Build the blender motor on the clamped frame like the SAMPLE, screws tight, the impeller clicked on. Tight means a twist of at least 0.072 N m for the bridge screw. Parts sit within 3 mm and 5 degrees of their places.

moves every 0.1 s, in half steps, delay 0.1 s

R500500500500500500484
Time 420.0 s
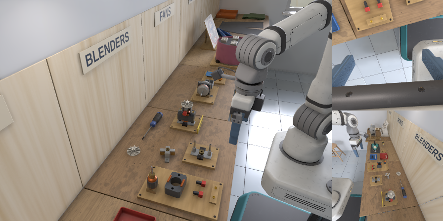C533 R556604385500600500549500587110e636528429

R492508500
R480522501500498500500
R455548501500496500500
R433574503500496500500
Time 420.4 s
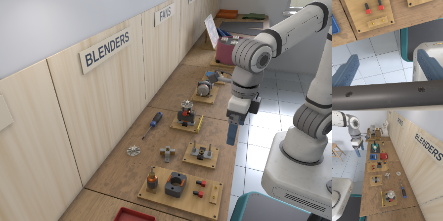C533 R553607385500600500548501588094e634528428

R416592503500494500500
R410596504500492500500
R408598505500492500500
R408600503500494502500
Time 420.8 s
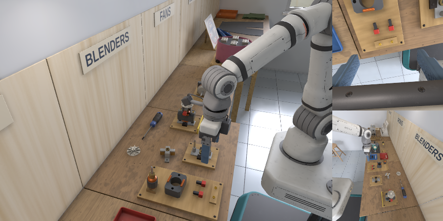C533 R535626385501600500544500590094e616532421

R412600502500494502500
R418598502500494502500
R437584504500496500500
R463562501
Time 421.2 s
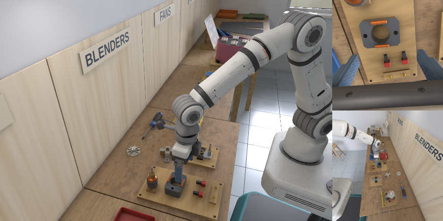C533 R517647386501600500540500592094e594542415

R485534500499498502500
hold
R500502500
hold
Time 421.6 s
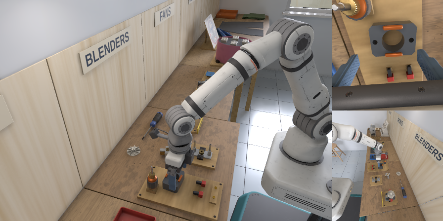C533 R514654386500600500539500592094e587547413

hold
R496496507
R490490517500502500500
R483488531500504500500
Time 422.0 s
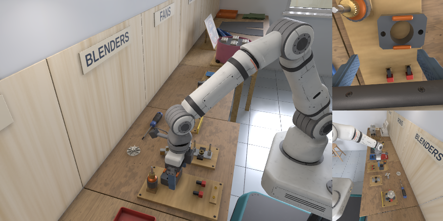C533 R513654387500600500539500592094e587546413

R476488545500506500500
R478496543
R486510526
R496514509502502501500
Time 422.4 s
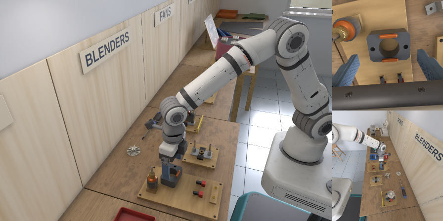C533 R509652395500600499542500591094e586547417

R499508502
R500502500500500500500
hold
hold
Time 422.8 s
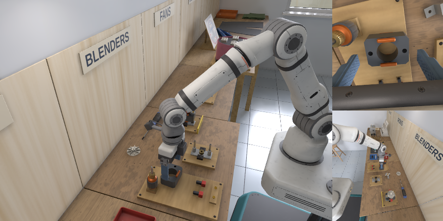C533 R508654396500600500542500591094e585547417

R500508498
R500524498
R502540500
R502548500
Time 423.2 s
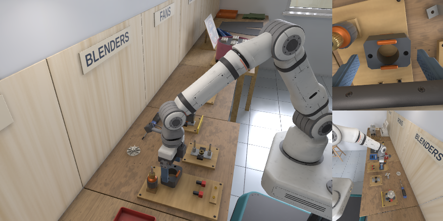C533 R508657396500600500542500591094e584548417

R500540500
R500526500
R500512502
hold
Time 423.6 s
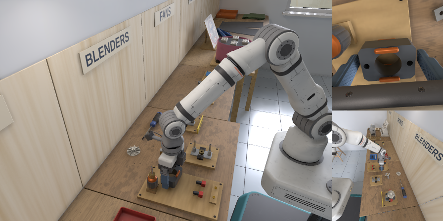C533 R508665396500600500542500591094e580551416

hold
R500498500500500500460
R500498500500500500460
R500500498500500500460
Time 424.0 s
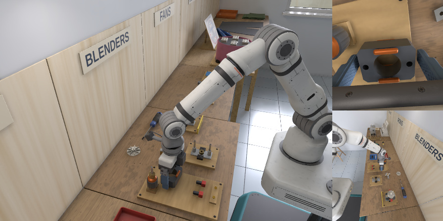C533 R508665396500600500542500591090e580551416

R500500500500500500460
R500500500500500500460
R500500500500500500490
R500500500500500500490
R500500500500500500490
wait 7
R502484501500502500500
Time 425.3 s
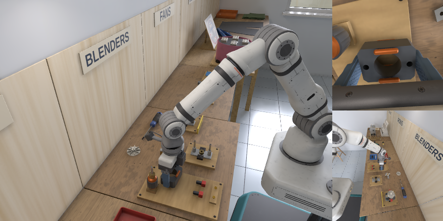C533 R508665396500600500542500591078e580551416

R508468506500508500500
R522452523500528500500
R539444540500550500500
R553448555500568500500
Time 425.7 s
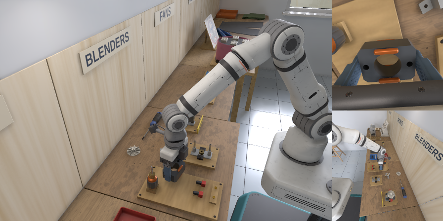C533 R512659399500600500555500583078e584548418

R564458564500580500500
R567466568500584500500
R567468568500584500500
R567470568502586500500
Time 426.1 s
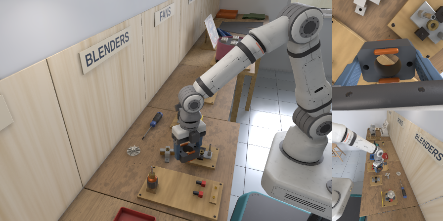C533 R525651413500600499592500539078e597539425

R566474566502584500500
R558482559502574500500
R547490548500560500500
R531502531500538500500
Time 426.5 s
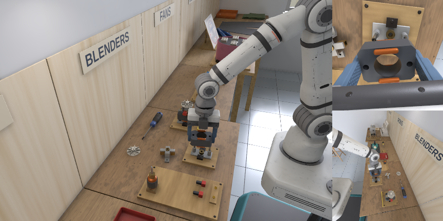C533 R538647426500600500598500482078e611533431

R517510516500520500500
R505510505
hold
hold
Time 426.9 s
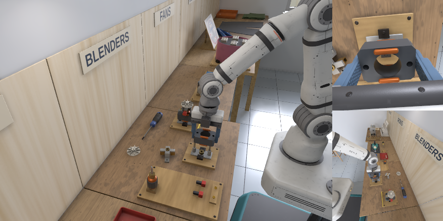C533 R541649429500600500595500468078e614532432

hold
R496498499
R491502498
R491506496
R493506498
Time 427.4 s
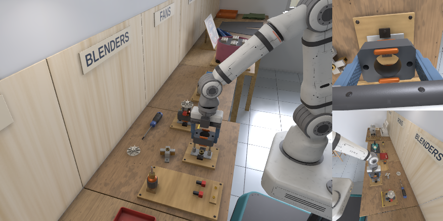C533 R540649429500600500595500469078e612532432

R498504499
R500502500
R500506500
R500508500
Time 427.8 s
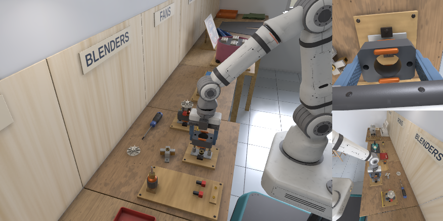C533 R539651428500600500595500469078e610533432

R500506500
hold
hold
R502502500
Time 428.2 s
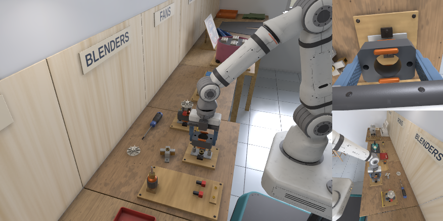C533 R539651428500600500595500469078e610533432

R502500500
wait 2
R500502500
R500504500
hold
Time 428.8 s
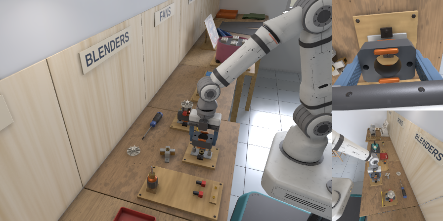C533 R539651428500600500595500469078e610533432

hold
R500502502
R499500502
hold
R498500500
R500498498
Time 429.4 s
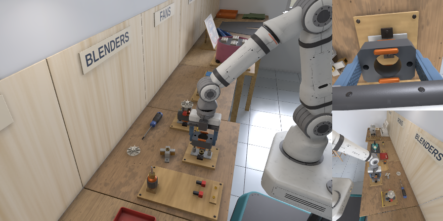C533 R539652429500600500595500469078e610533432

R499496496
R501496496
R501496496500500500500
R503496497
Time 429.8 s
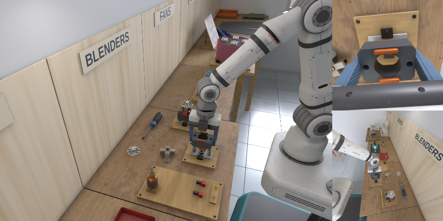C533 R539652429500600500595500468078e609533432

hold
R502496500
R500496502
R499496502
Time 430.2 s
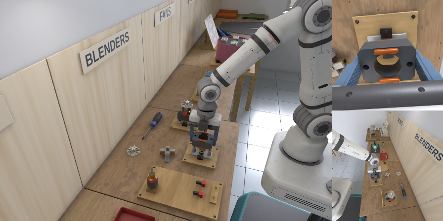C533 R539652428500600500595500468078e610533432

hold
hold
R500496498
R501498498
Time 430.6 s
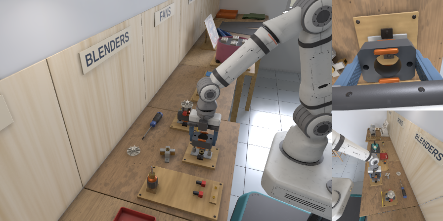C533 R539652429500600500595500468078e610533432

R501500498
hold
R500502500
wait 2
R501500498
hold
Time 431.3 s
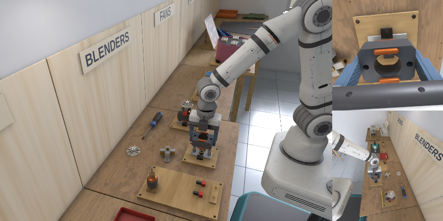C533 R539652428500600500595500468078e609533432

hold
R502500500
R500500502
hold
R499500502
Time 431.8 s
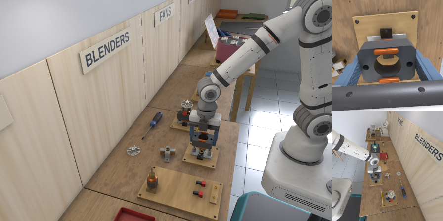C533 R539652429500600500595500468078e610533432

R496500501
R496498499
hold
R497494497
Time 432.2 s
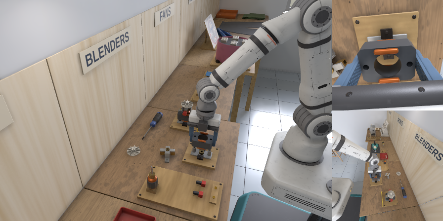C533 R539653429501600500595500468078e609533432

R499494496
R501494496
hold
R501494498
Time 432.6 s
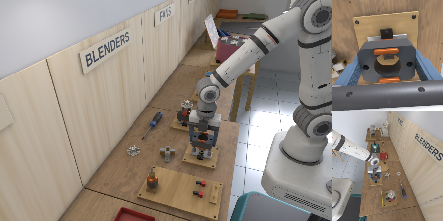C533 R539653429500600501595500468078e609533432

R500496498
hold
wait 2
R500508498
R500520498
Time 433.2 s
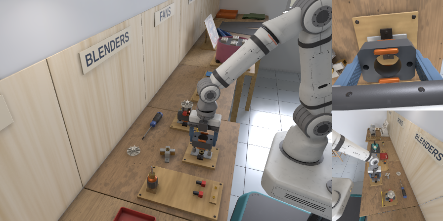C533 R539653429500600500595500468078e609533432

R500528498
R500526498
R500518498
R500510498
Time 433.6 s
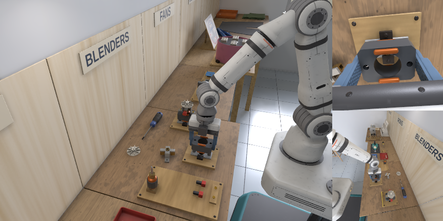C533 R539658429500600500595500468078e605535432

hold
R500500498
hold
hold
R500500498500500500514
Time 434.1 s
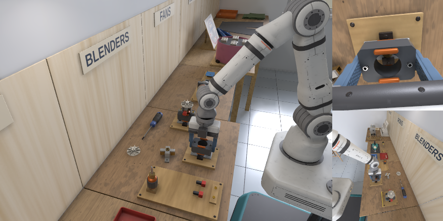C533 R539660429500600500595500468078e604535432

hold
hold
hold
hold
hold
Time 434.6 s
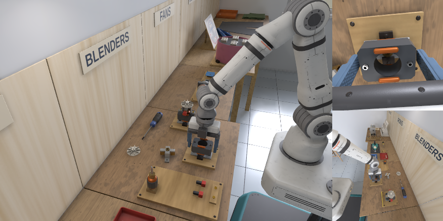C533 R539660428500600500595500468092e604535431

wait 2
R500482500
R500462500
R500442500
R495432497500500500460
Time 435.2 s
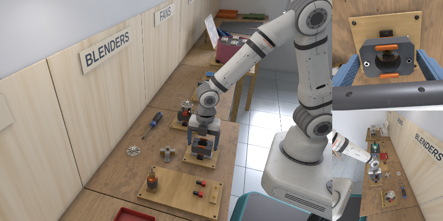C533 R539656428500600500595500468092e607534432

R474438478500500500460
R449454455500500500460
R425470432500500500460
R411476419500500500464
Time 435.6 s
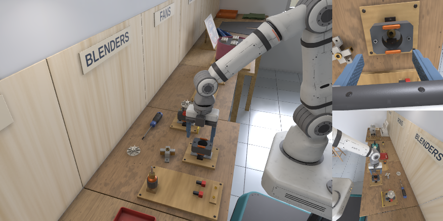C533 R534644424500600500595500468074e610533430

R406478414
R404480415
R404480415
R406482414
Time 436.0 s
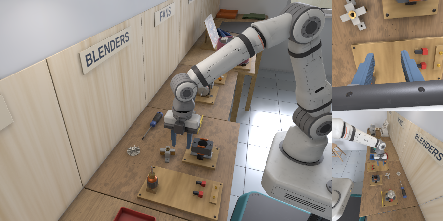C533 R514638406500600500595500468038e596540423

R411486417
R420494428
R444508450
R471516474
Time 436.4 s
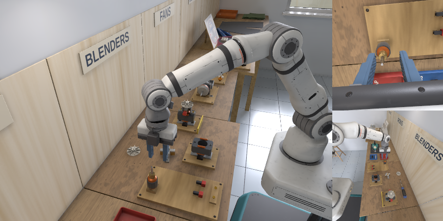C533 R495635389500600500595500468038e580551414

R489512490
hold
hold
hold
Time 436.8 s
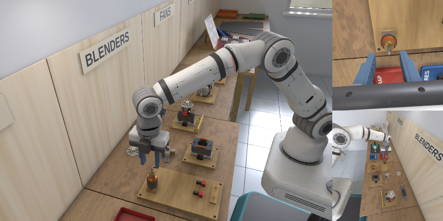C533 R491638385500600500595500468038e577555412

hold
R502520501
R502540501
R504556499
R504560499
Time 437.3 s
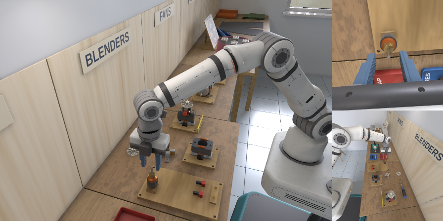C533 R492642385500600500595500468038e576556412

R504546499
R500526500
hold
hold
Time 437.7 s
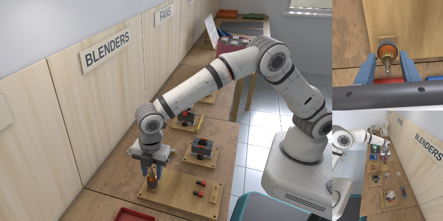C533 R492652385500600500595500468038e574558411

R500500502500500500462
hold
hold
hold
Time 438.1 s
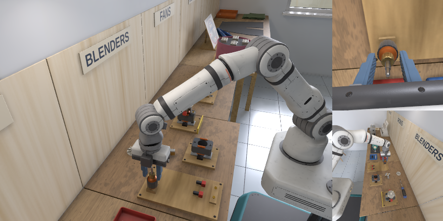C533 R492652385500600500595500468038e574558411

hold
hold
hold
hold
R500484498
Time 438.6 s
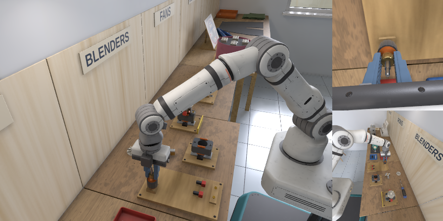C533 R492652385500600500595500468019e574558411

R502468500
R505460505
R516462513
R536464534
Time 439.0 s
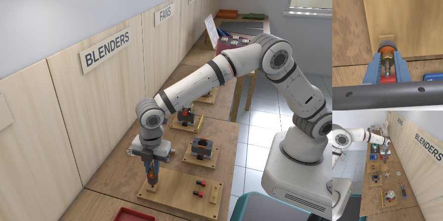C533 R493647386500600500595500468019e575557412

R559466555
R578466571
R586468579
R589468583
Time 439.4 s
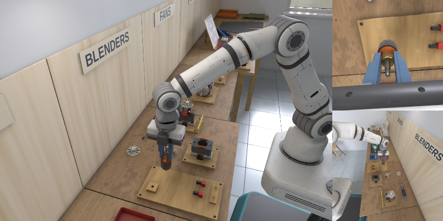C533 R506640398499600500595500468019e586546418

R589468583
R589470583
R589472583
R586478577
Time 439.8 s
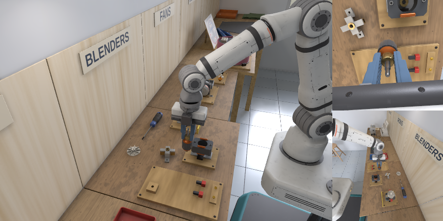C533 R525634416499600500595501468019e605535427

R575488568
R549502545
R525512525
R508512508
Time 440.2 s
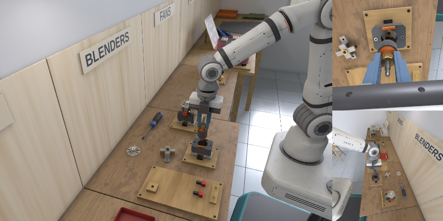C533 R538633428499600500595501468019e620530432

hold
hold
hold
R500506502
R502518501
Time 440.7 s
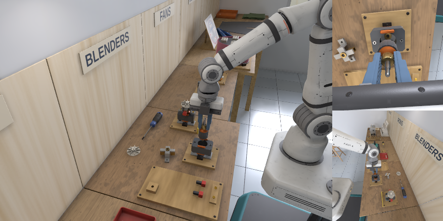C533 R539634428500600500595500468019e620530432

R502528500
R502532500
R502528500
R500520500
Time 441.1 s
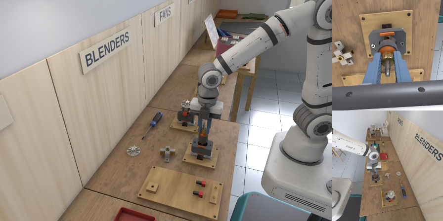C533 R539640429500600500595500468019e617531432

R500514500
R500512500
hold
hold
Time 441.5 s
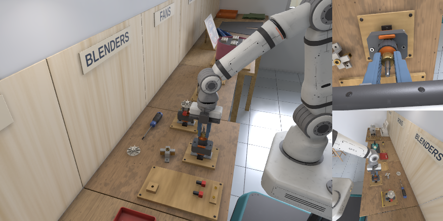C533 R539644429500600500595500468019e615532432

hold
hold
R500508500
R500518500
R500522500
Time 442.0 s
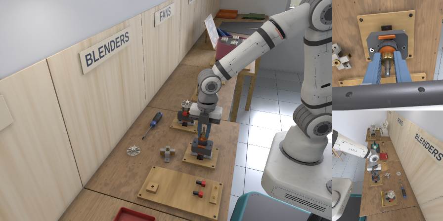C533 R539645429500600500595500468019e614532432

R500520500
R502516500
R500512500
R500508500
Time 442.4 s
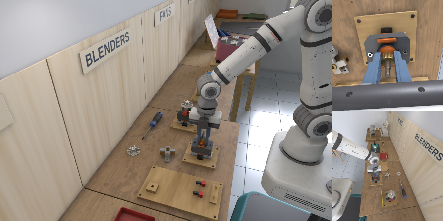C533 R539650429500600500595500468019e611533432

hold
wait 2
R502498500500500500514
hold
hold
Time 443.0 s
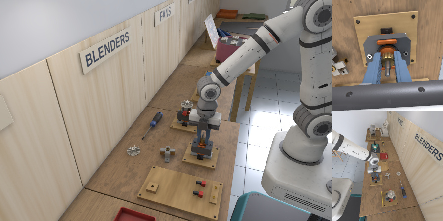C533 R539651429500600500595500468019e610533432

R500500500
hold
hold
hold
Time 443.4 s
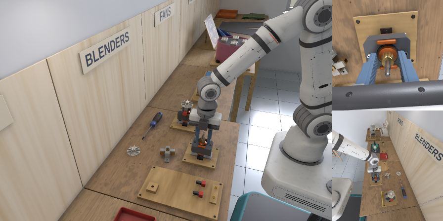C533 R539651429500600500595500468033e610533432

hold
hold
hold
R500480500
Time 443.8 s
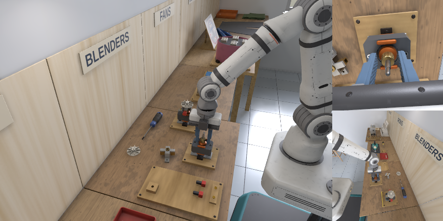C533 R539651429500600500595500468033e610533432

R498456500500500500540
R492426500500498500540
R475412500500496500540
R440442501500488500536
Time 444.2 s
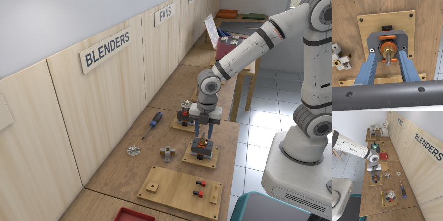C533 R538642429500600500595500469040e615531432

R408488503500480498500
R389536501500476498500
R391564501500478500500
R405584501500480502500
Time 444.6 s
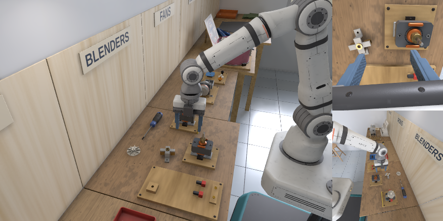C533 R521637429501600500598499481076e603536432

R424592503500484502500
R455578501500490500500
R482554501
R496528499
